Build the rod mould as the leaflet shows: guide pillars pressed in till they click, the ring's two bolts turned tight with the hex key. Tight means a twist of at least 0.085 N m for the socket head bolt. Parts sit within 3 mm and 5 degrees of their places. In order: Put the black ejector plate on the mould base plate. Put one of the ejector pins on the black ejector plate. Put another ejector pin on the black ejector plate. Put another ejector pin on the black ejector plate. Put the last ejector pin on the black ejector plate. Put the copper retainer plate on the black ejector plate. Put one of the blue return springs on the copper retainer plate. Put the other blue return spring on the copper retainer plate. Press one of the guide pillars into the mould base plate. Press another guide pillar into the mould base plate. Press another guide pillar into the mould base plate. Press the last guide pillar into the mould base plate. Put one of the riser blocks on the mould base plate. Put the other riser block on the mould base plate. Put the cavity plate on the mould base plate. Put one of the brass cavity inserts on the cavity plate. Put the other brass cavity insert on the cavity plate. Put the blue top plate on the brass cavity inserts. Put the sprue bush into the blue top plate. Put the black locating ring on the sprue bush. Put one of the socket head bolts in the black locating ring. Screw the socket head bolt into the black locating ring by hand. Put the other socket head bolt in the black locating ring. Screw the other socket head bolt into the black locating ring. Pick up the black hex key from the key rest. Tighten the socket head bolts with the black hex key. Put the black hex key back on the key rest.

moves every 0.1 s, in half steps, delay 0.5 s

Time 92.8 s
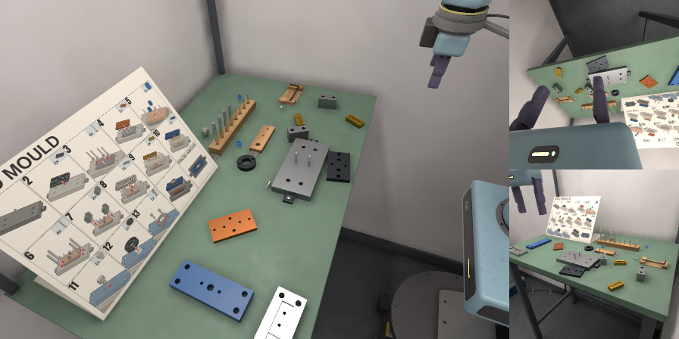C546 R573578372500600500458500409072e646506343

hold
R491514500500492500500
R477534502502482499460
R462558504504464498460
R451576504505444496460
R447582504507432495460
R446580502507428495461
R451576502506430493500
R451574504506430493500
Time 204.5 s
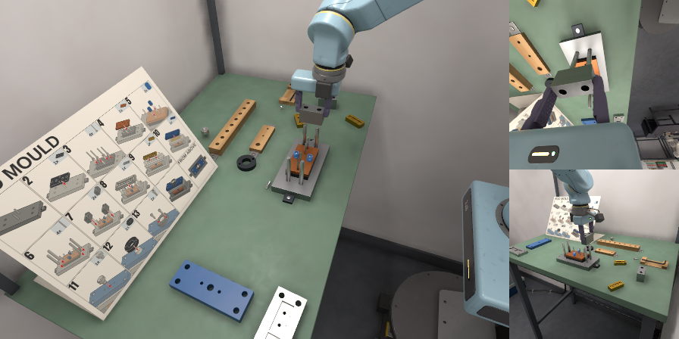C546 R533612401500600500591500459056e600522376

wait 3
R500500500
R500502500
R500506500501502502500
R500506500
R500506500
R501506502
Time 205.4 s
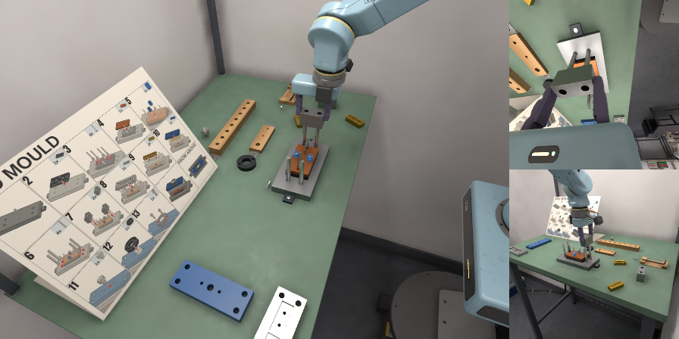C546 R533614401500600500591500459056e599523376

R501504502
R500500500
hold
hold
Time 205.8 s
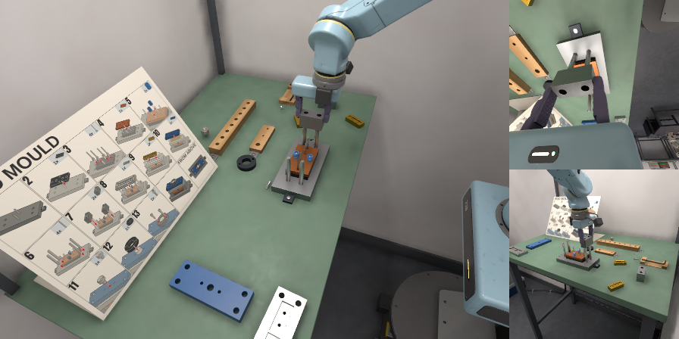C546 R533615401499600500591501458056e599523376

hold
R500516500
R500534500
R500542500
R500542500
R500544500
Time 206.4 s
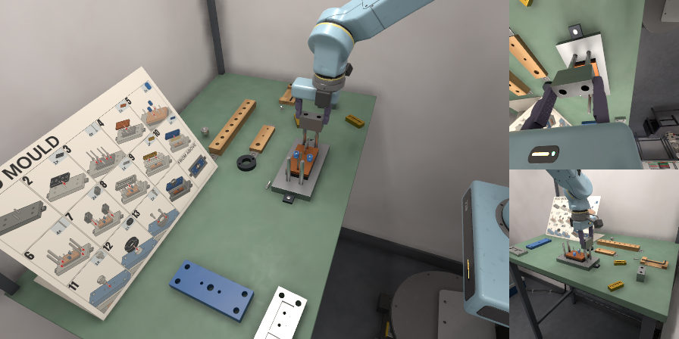C546 R533616401499600500591501458056e599523377

R499544498
R499536498
R500524500
R500510500
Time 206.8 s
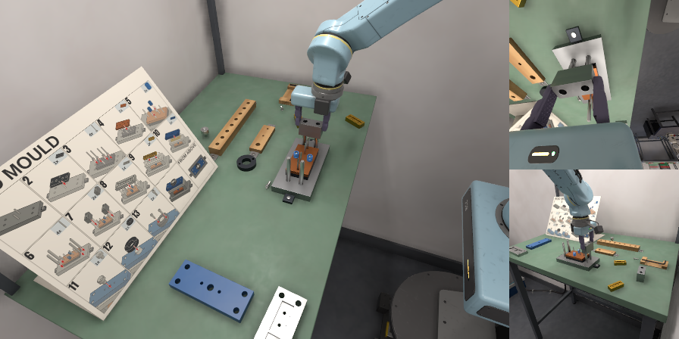C546 R533623401499600500591501458056e596525378

R500502500
R500500500
hold
R500502500500500500510
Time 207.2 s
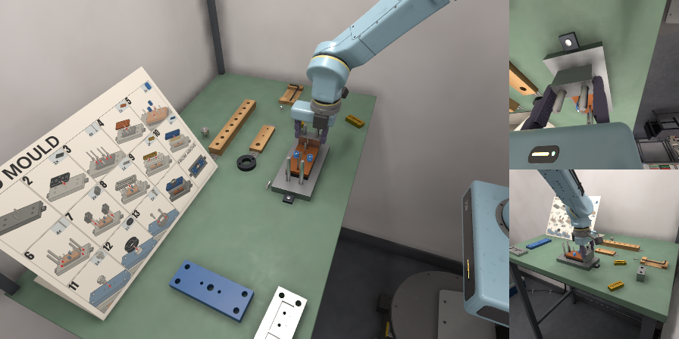C546 R533632401499600500591501458056e592529381

R500502500500500500505
hold
hold
R500496500
R503474501
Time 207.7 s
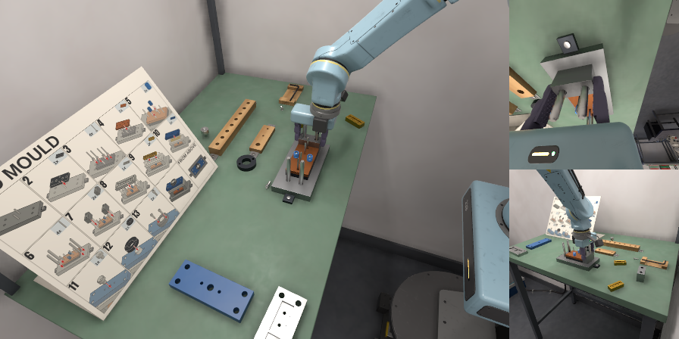C546 R533634401499600500591501458056e591529381

R506452508502500499504
R519452544507496497500
R534466583513494494500
R545484607516494493500
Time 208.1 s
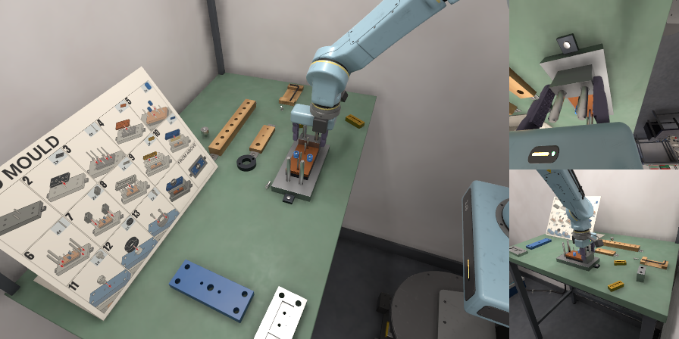C546 R533634401499600500591501458061e591530382

R546494611520492491500
R545502613522492490500
R545504613523492492500
R546508609521492493500
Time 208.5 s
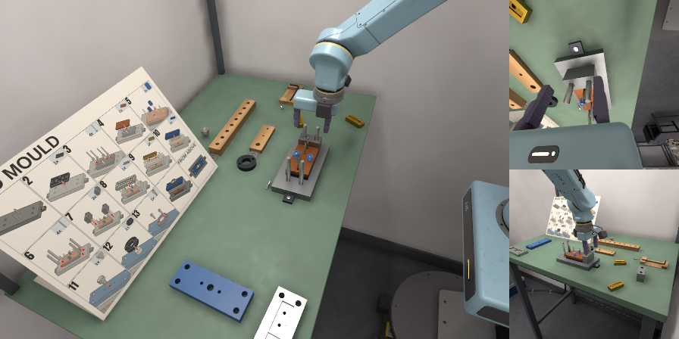C546 R536625408501600504592501460065e595526380

R543512603519492494500
R532524582515494495500
R521532558510496498500
R508524529
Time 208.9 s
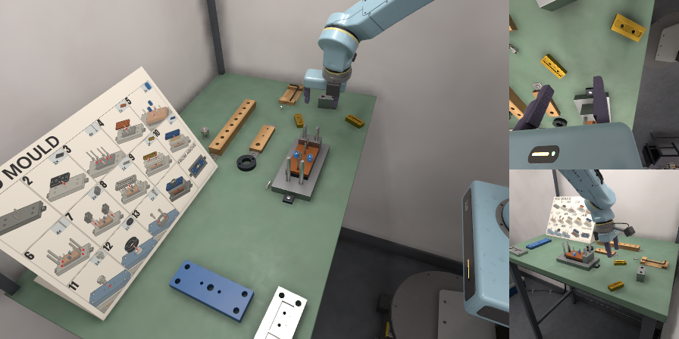C546 R546624433507598519594501465065e598527385

R504512509502498499500
R500506500
hold
hold
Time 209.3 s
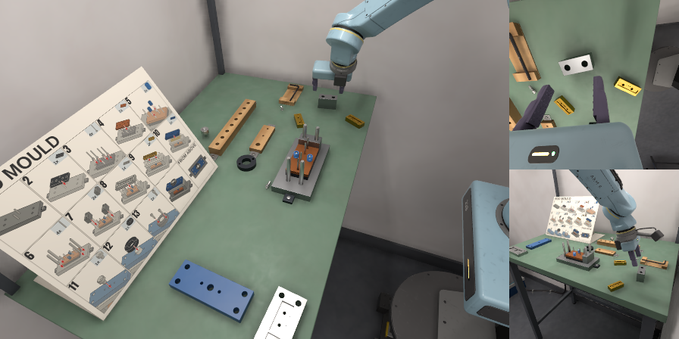C546 R555628453509594532595501470065e598531391

hold
hold
hold
R501516502
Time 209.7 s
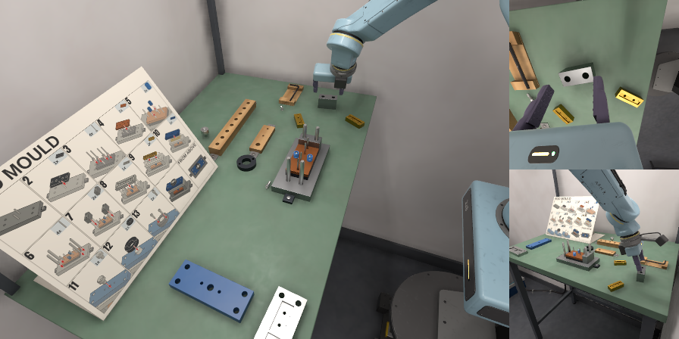C546 R556631455509594533596501471065e597533394

R501534506
R501536506
R500524504
R499514503
R497504503
hold
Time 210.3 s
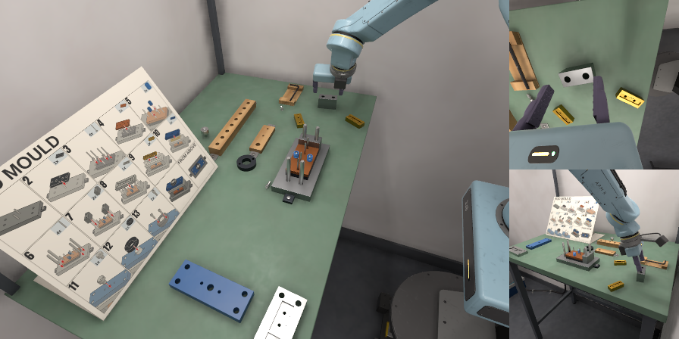C546 R556632455509594533596501471065e597534394

hold
R500500500500500500460
R500500500500500500460
R500500500500500500460
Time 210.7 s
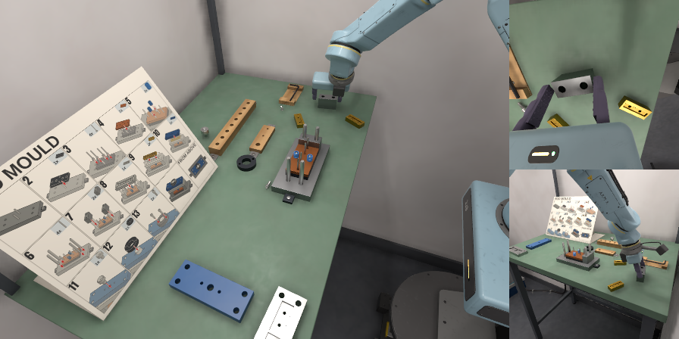C546 R556638456509594533596501471065e594537397

R500500500500500500460
R500500500500500500490
R500500500500500500490
R500500500500500500490
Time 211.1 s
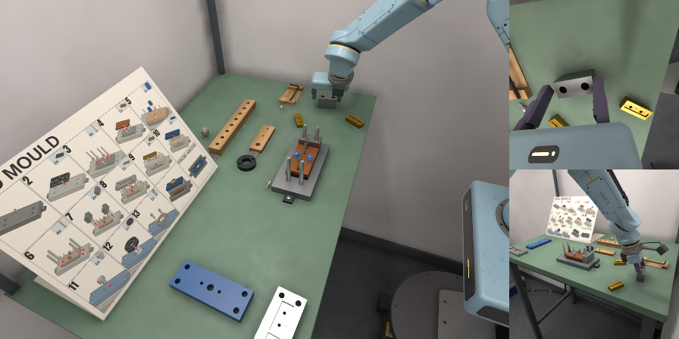C546 R555638457509594533596501471063e594537397

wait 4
R500474500
R499446498
R496414491501502502500
R491394480
R485392461500504500500
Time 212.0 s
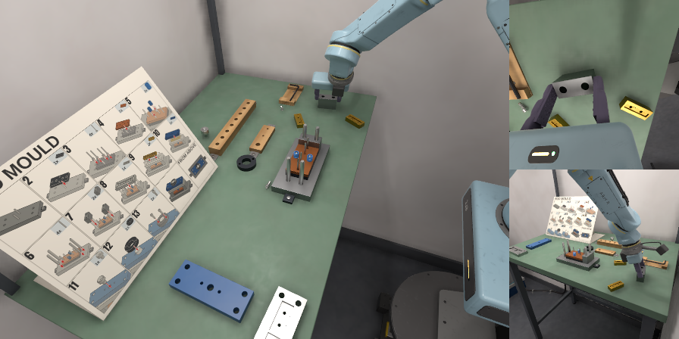C546 R555638457509594533596501471056e594537397

R476408441500504500500
R465434419500504500500
R460460404500506500500
R456482395
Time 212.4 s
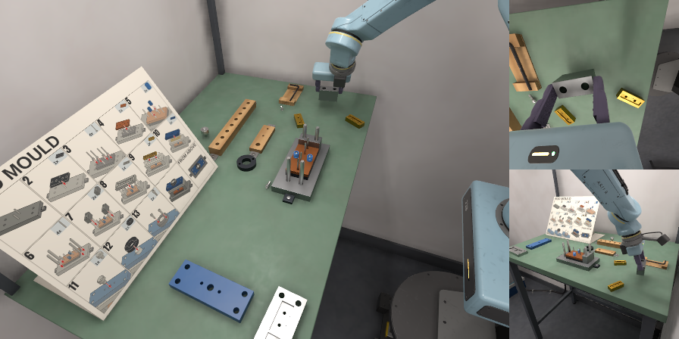C546 R555627456510594533596500471056e598532393

R455494393500504500500
R455498393501506502500
R454498391500506500500
R455498393500504500500
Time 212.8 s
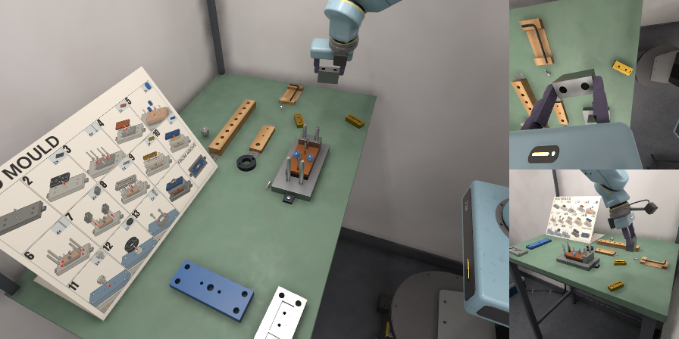C546 R550608443510594533595501468056e602524382

R455498393500504500500
R457498392500504500500
R454500391501504502500
R457504397501504502500
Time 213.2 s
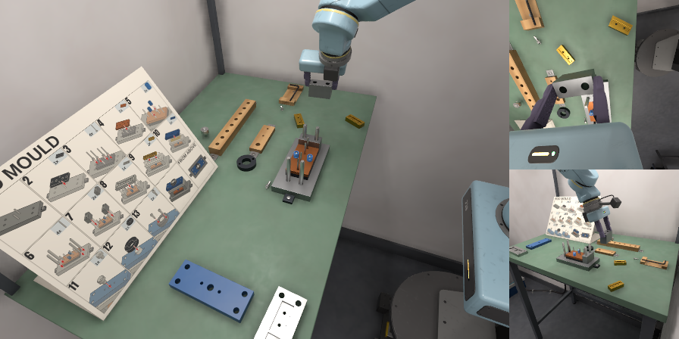C546 R540606420511594532593501464056e599521371

R459510402
R469522424500502500500
R481532452
R490524478
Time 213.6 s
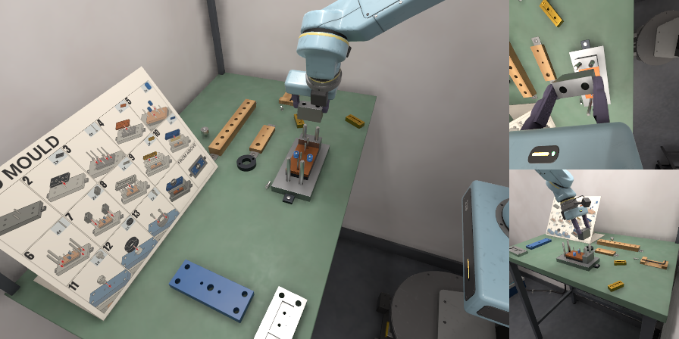C546 R530606396513594532592500461056e594521362

R497512493
R500502500
hold
hold
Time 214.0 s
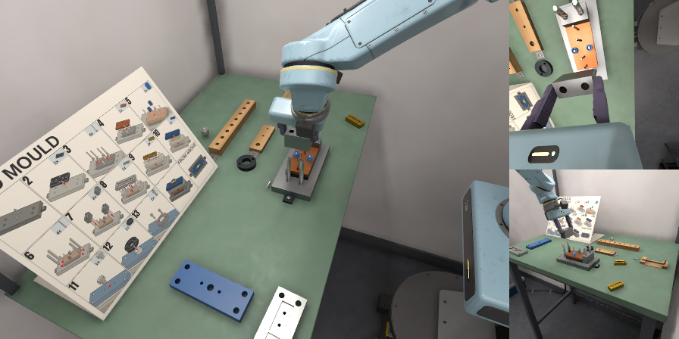C546 R521609375513594532591501459056e587524355

hold
hold
hold
hold
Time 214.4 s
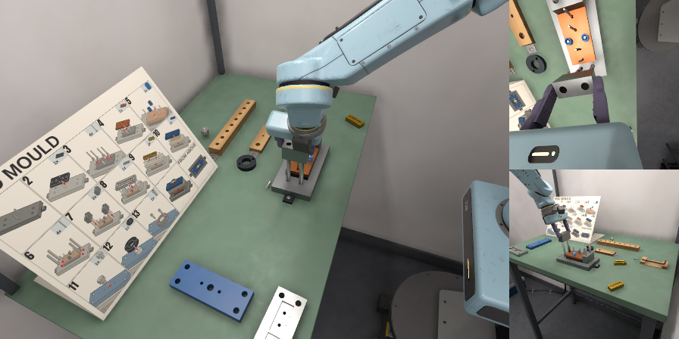C546 R520613373513594532591501459056e584526354

R500500500
R500502500
R500506500
R500506500
R500506500
R502506499
R500504500
R500500500
hold
